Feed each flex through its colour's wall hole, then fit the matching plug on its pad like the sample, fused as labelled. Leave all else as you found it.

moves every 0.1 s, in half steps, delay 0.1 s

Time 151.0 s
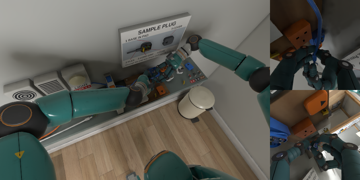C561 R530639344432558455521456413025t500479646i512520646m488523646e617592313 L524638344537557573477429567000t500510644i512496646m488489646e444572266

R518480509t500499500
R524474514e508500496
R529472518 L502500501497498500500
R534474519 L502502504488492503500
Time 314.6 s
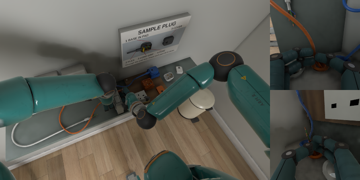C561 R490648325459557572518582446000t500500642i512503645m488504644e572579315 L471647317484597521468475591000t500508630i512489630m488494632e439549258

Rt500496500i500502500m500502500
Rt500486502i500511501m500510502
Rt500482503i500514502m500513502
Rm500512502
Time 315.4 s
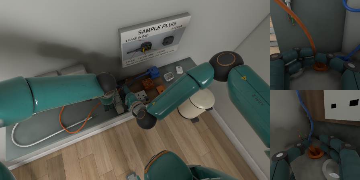C561 R490648325459556572518582446022t500479645i512518647m488518647e572579315 L471647317484597521468475591000t500508630i512489629m488494632e439549258

R510488485t500502501i500499500
R513480474t500504500
R515476471
R513480477
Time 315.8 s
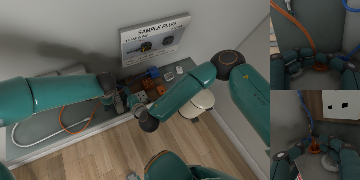C561 R493645321459557572518582446019t500481646i512517647m488517647e572578316 L471647317484597521468475591000t500508630i512489629m488494632e439549258

R507490488
hold
hold
R493508509497502498500
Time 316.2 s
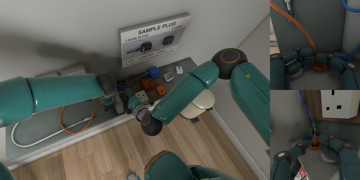C561 R494644319459557572518582446018t500482646i512517647m488517647e572577316 L471647317484597521468475591000t500508630i512489629m488494632e439549258

R487514520492502497500
R487516523492502497500
R491516521
R492514517
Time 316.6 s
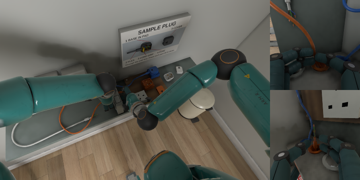C561 R492646323462560570519579442018t500482646i512517647m488517647e572577316 L471647317484597521468475591000t500508630i512489629m488494632e439549258

R492512514
R495506509
hold
hold
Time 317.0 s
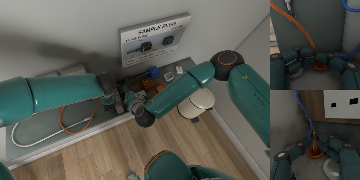C561 R490648325461560570519579442018t500482646i512517647m488517647e572579316 L471647317484597521468475591000t500508630i512489629m488494632e439549258

Rt500505500i500495500m500496500
Rt500506500i500494500m500495500
Rt500506500i500494500m500495500
Rt500506500i500494500m500495500
Rt500506500i500494500m500495500
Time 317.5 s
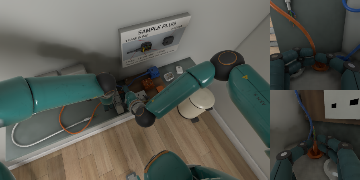C561 R491648325461560570519579442008t500487646i512512647m488513647e572579316 L471647317484597521468475591000t500508630i512489629m488494632e439549258

Rt500504500i500494500m500499500
Rt500506497i500496498m500495498
Rt500515492i500489494m500487494
Rt500524485i500483490m500480490
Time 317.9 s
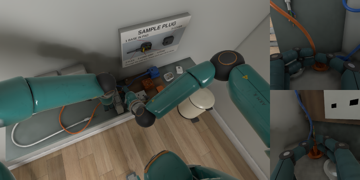C561 R491648325461560570519579442002t500490646i512507647m488511647e572579316 L471647317484597521468475591000t500508630i512489629m488494632e439549258

Rt500525485i500482490m500480490
Ri500482490m500480490
Rt500516490i500485492m500486493
hold
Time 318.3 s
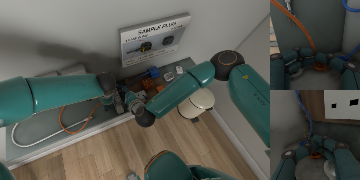C561 R491648325461560570519579442000t500500641i512503644m488504644e572579316 L471647317484597521468475591000t500508630i512489629m488494632e439549258

hold
hold
hold
hold
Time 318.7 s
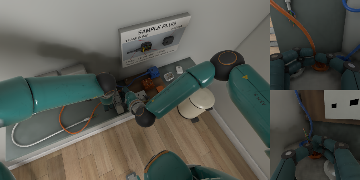C561 R491648325461560570519579442000t500500641i512503644m488504644e572579316 L471647317484597521468475591000t500508630i512489630m488494632e439549258

Ri500486493m500487494
Rt500507495i500493496m500494497
Rt500493501i500505501m500505501
Rt500482504i500514503m500513503
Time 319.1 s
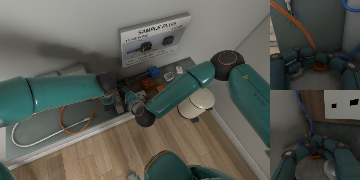C561 R491648325461560570519579442000t500499641i512503644m488504644e572579316 L471647317484597521468475591000t500508630i512489630m488494632e439549258

Rt500482504i500515503m500514503
hold
Rt500491502i500505501m500505501
hold
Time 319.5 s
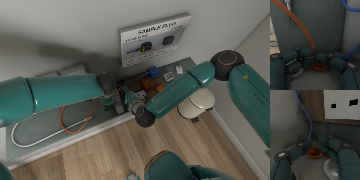C561 R491648325461560570519579442017t500483645i512517647m488517647e572579316 L471647317484597521468475591000t500508630i512489629m488494632e439549258

R501500498t500496501e497492500
R504490488t500499501m500499500
R511480476t500502500i500499499
R515476471
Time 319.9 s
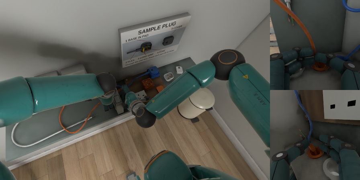C561 R491648324462560570519579442022t500479646i512518647m488517647e571577316 L471648317484597521468475591000t500508630i512489629m488494632e439549258

R515478474t500503499
R508486483
hold
hold
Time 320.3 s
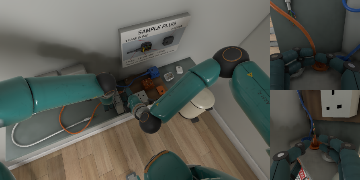C561 R494643319461560570519579442018t500482645i512516646m488517647e572575316 L471647317484596521468475591000t500508630i512489629m488494632e439549258

hold
hold
R495510509503498500500
R491518521504496501500
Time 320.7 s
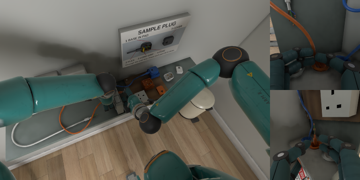C561 R494643319462560570519579442018t500482645i512516646m488517647e572575316 L471647317484597521468475591000t500508630i512489629m488494632e439549258

R490520523504496501500
R491516521
R490514515
R492512514
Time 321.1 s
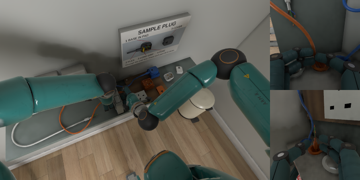C561 R492647323460558571520581445018t500482645i512516646m488517647e572577316 L471647317484597521468475591000t500508630i512489629m488494632e439549258

R497508508
hold
hold
Rt500504500i500496500m500495499
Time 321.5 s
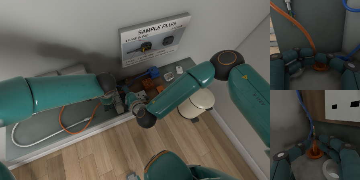C561 R491648325460558571520581445017t500482645i512516646m488517647e572578316 L471647317484597521468475591000t500508630i512489629m488494632e439549258

Rm500494499
Rt500504500i500496500m500494500
Rt500504500i500495500m500495500
Rt500504500m500496500
Rt500504500i500496500m500495500
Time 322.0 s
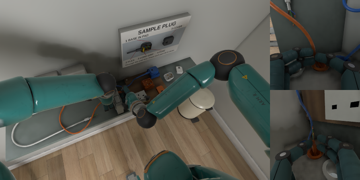C561 R491648325460558571520581445008t500486645i512512646m488511647e572578316 L471647317484597521468475591000t500508630i512489629m488494632e439549258

R499500502t500499500i500495500m500499500
Rt500499500i500495500
Ri500495500m500500499
Rt500511496i500495497m500491496
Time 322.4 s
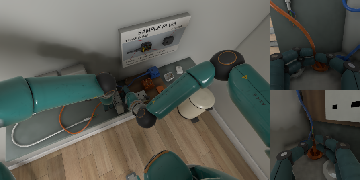C561 R491648325460558571520581445004t500487646i512507647m488510647e572578316 L471647317484597521468475591000t500508630i512489629m488494632e439549258

Rt500520491i500489494m500484493
Rt500526485i500484490m500478489
Rt500522488i500486492m500481491
Rt500516491i500488494m500487494
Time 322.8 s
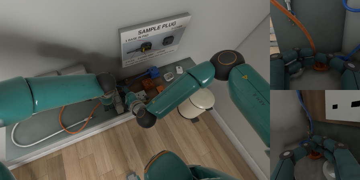C561 R491648325460558571520581445000t500497641i512502644m488501644e572578316 L471647317484597521468475591000t500508630i512489629m488494632e439549258

Ri500488494m500487494
Rt500514492m500487494
Rt500511494i500491496m500490495
Rt500508497i500494498m500493497
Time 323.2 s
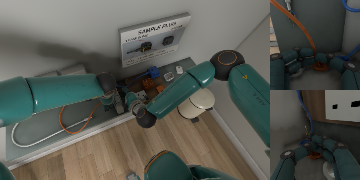C561 R491648325460558571520581445000t500498642i512502644m488501644e572578316 L471647317484597521468475591000t500508630i512489629m488494632e439549258

Rt500506497i500495498m500495497
Rt500501499i500500499m500499499
Rt500492501i500509501m500509501
R500500500t500486502i500514502m500515502
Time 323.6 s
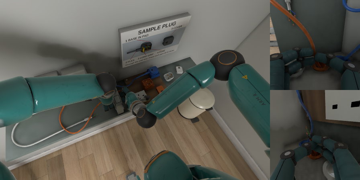C561 R491648325460558571520581445000t500496643i512503645m488503645e572578316 L471647317484597521468475591000t500508630i512489629m488494632e439549258

Rt500486502i500514502m500514502
Rt500488502
Rt500493502i500504501
Ri500501500m500501500
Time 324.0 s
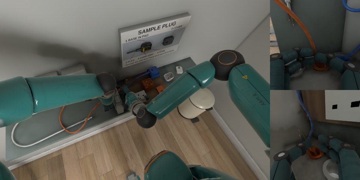C561 R491648325460558571520581445018t500482645i512517646m488516647e572578316 L471647317484597521468475591000t500508630i512489629m488494632e439549258

R501498498t500500501
R507490488t500502500
R513480477
R515476471
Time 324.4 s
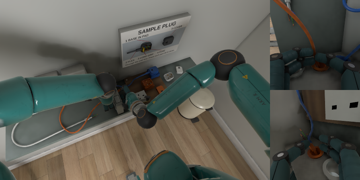C561 R491648324460558571520581445019t500480646i512517646m488517647e572578316 L471647317484597521468475591000t500508630i512489629m488494632e439549258

R514478473
R508488483
hold
R500500500
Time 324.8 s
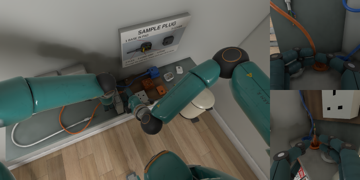C561 R494643319460558571520581445018t500481646i512517646m488517647e572576316 L471647317484597521468475591000t500508630i512489629m488494632e439549258

hold
hold
L501502506
L503504510
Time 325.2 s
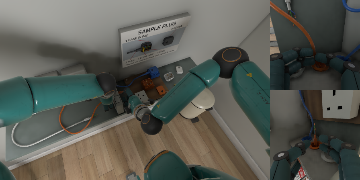C561 R494643319460558571520581445018t500481646i512517646m488517647e572576316 L471647317484597521468475591000t500508630i512489629m488494632e439549258

hold
hold
hold
hold
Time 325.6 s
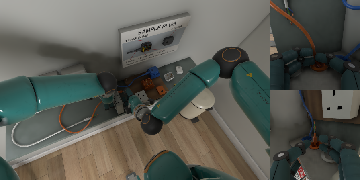C561 R494643319460558571520581445018t500481646i512517646m488517647e572576316 L471648318484597521468475591000t500508630i512489629m488494632e440550259

R493512509511500506500
R488524519519498512500
R485526519515498510500
R487518520509500507500
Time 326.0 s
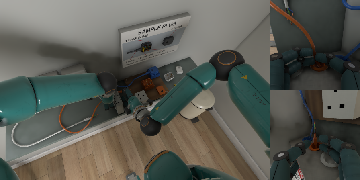C561 R493646321457552574517585450018t500482646i512517646m488517647e571579315 L471648318484597521468475591000t500508630i512489629m488494632e440550259

R488514519506500505500
R492512517 L502500501
R494506511
hold
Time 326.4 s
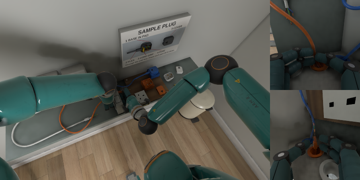C561 R490649325455546577513588455018t500482646i512517646m488517647e570583315 L471648318484596521468475591000t500508630i512489629m488494632e440550259

hold
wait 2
Rt500505500i500496500m500496500
Rt500506500m500495500
Rt500506500i500496500m500495500
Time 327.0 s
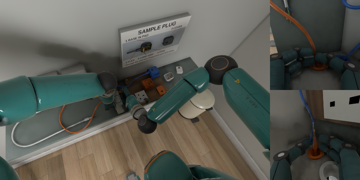C561 R490649325455546577513588455017t500482646i512517646m488516647e570583315 L471648318484597521468475591000t500508630i512489629m488494632e440550259

Rt500506500i500495500m500495500
Rt500506500i500495500m500495500
Rt500504500m500499500
Rt500500499i500495500
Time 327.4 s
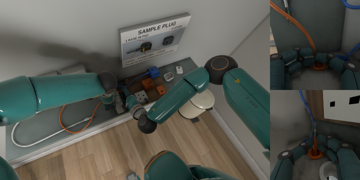C561 R490649325455546577513588455005t500489646i512511647m488512647e570583315 L471648318484597521468475591000t500508630i512489629m488494632e440550259

Rt500511495i500493497m500491496
Rt500520489i500487493m500483492
Rt500528484i500482490m500478489
R500502500t500526485m500479490
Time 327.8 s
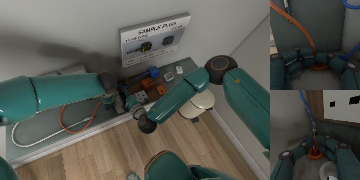C561 R490649325455546577513588455002t500491646i512509646m488511647e570583315 L471648318484597521468475591000t500508630i512489629m488494632e440550259

Rt500520488
hold
hold
Rt500513492i500490495m500483491
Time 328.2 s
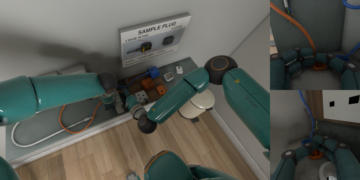C561 R490649325455546577513588455000t500500641i512504644m488509647e570583315 L471648318484597521468475591000t500508630i512489629m488494632e440550259

Rt500501498i500499499m500493496
Rt500487503i500509502m500504499
Rt500483504i500513503m500508500
Rm500510502
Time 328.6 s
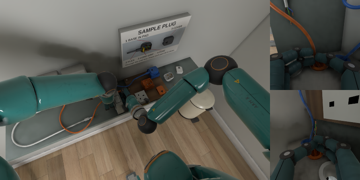C561 R490649325455546577513588455002t500491643i512510645m488511645e570583315 L471648318484597521468475591000t500508630i512489629m488494632e440550259

Rt500490502m500507501
Rt500496501m500503501
hold
R499500502503500500500
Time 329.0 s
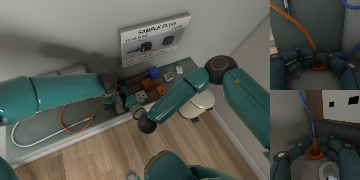C561 R490649325455546577513588455018t500482646i512517647m488517647e570583315 L471648318484597521468475591000t500508630i512489629m488494632e440550259

R499502502510502500500
R499502502516504502500
R498502499518504504500
R497502500515504504500
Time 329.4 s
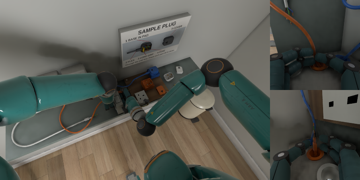C561 R489650326456539581512592462019t500482646i512517647m488518647e568585314 L471648318484597521468475591000t500508630i512489629m488494632e440550259

hold
R500500500
hold
hold
hold
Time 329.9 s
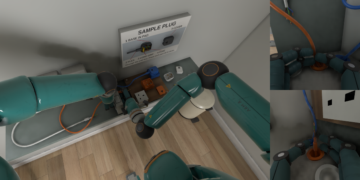C561 R489650326457535583510594466019t500482646i512517647m488518647e566588313 L471648318484597521468475591000t500508630i512489629m488494632e440550259

hold
R499502502
hold
R499500502
Rt500505500i500496500m500495500
Rt500506500i500495500m500494500
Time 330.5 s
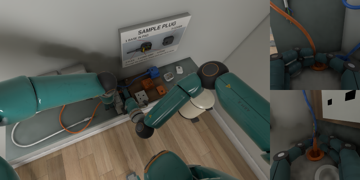C561 R489650326457535583510594466019t500482646i512517647m488518647e566588313 L471648318484597521468475591000t500508630i512489629m488494632e440550259

Rt500506500i500495500m500494500
Rt500506500i500495500m500494500
Rt500506500i500495500m500494500
Rt500501500i500495500m500498500
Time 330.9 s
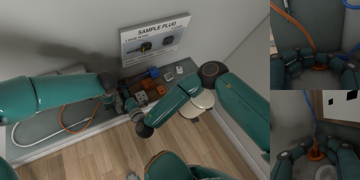C561 R489650326457535583510594466007t500488646i512512647m488512647e566588313 L471648318484597521468475591000t500508630i512489629m488494632e440550259

Rt500502499i500499500m500497499
Rt500512494i500492496m500490495
Rt500522489i500486493m500483492
Rt500528484i500481490m500478489
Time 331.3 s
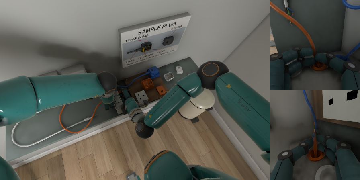C561 R489650326457535583510594466004t500489646i512510647m488511648e566588313 L471648318484597521468475591000t500508630i512489630m488494632e440550259

hold
Rt500525485m500478489
hold
hold
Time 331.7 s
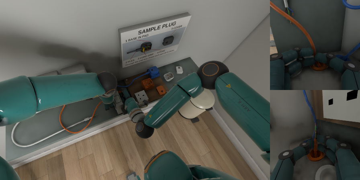C561 R489650326457535583510594466001t500491645i512509646m488510647e566588313 L471648318484597521468475591000t500508630i512489629m488494632e440550259

Rt500520489i500485493m500482492 Lt500495497m500505497
Rt500517491i500487494m500484493 Lt500499498i500501500m500501498
Rt500515493i500489495m500486494 Lt500504499i500499501m500496499
Rt500513494i500491496m500488495 Lt500505499m500494499
Rt500512494i500492496m500489495 Lt500505500m500494500
Rt500511495i500492497m500489496 Lt500504500m500496500
Ri500493497 Lt500501500
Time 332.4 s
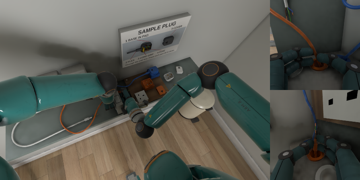C561 R489650326457535583510594466002t500490645i512509646m488511647e566588313 L471648318484597521468475591007t500513629i512488630m488489631e440550259

Rt500510496m500490496
R504502501
R512502504
R512500504t500510496i500494498 Lt500495500i500505500m500505500
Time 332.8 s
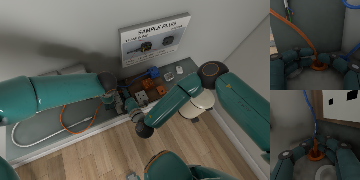C561 R489650326457535583510594466003t500490646i512509646m488511647e566588313 L471648318484597521468475591009t500514629i512488630m488488631e440550259

R506498502
Lt500495500i500505500m500505500
Rt500509496 Lt500496500i500506500m500505500
Lt500496500i500506499m500505500
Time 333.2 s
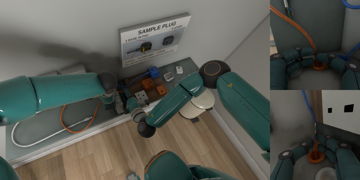C561 R491650327457535583510594466003t500490646i512510647m488511647e567587313 L471648318484597521468475591002t500510630i512490631m488492631e440550259

Rm500491496 Lt500495500i500507499m500505500
Lt500497499i500507498m500505500
Lt500498498i500503498m500501499
Lt500496496i500505496m500502498
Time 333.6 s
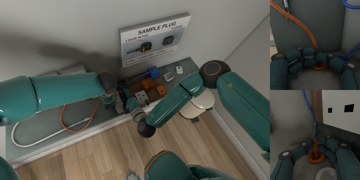C561 R491650327457535583510594466003t500490646i512510647m488511647e567587313 L471648318484597521468475591000t500508631i512493633m488497631e440550259

Lt500493495i500506495m500503497
Li500507496m500504498
Lt500493496
hold
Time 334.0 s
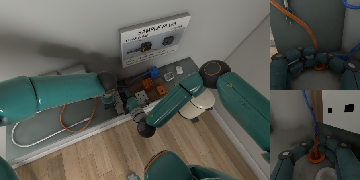C561 R491650327457535583510594466003t500490646i512510647m488511647e567587313 L471648318484597521468475591000t500508630i512493632m488499629e440550259

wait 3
Rt500505498i500497499m500495498
Rt500499500i500499500m500499500
Rt500498500i500502500m500501500
Rt500497500i500503500m500503500
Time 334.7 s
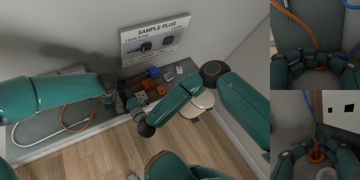C561 R491650327457535583510594466005t500489646i512510647m488512648e567587313 L471648318484597521468475591000t500508630i512493632m488500629e440550259

Rt500497500i500504500m500503500
Ri500503500
Rm500502500
hold
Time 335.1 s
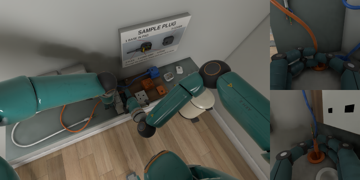C561 R491650327457535583510594466011t500486646i512513647m488515648e567587313 L471648318484597521468475591000t500508630i512493632m488500629e440550259

R498500499
R496500499
R494500498
hold
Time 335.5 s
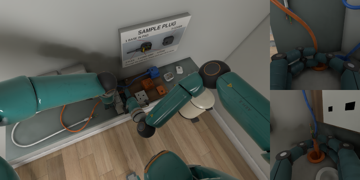C561 R490650327457535583510594466013t500485646i512514647m488516648e567587313 L471648318484597521468475591000t500508630i512493632m488500629e440550259

hold
Rt500506500i500495500m500493499
Rm500492499
Rt500506499i500494500
